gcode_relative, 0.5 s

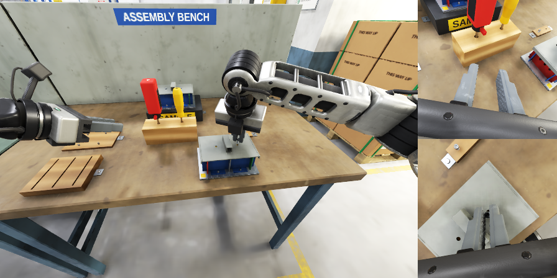R 481 -65 97, 32 -12 -94, -35 -94 0, 8. L 434 263 160, 73 -42 -54, -50 -87 0, 27. Base. Camera 126 4 372, 78 4 -63, 5 -100 0

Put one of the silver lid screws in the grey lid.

T1 G91 G1 X-0.2 Y0.2 Z-13.5 A0.0 B0.0 C0.0 S0.0
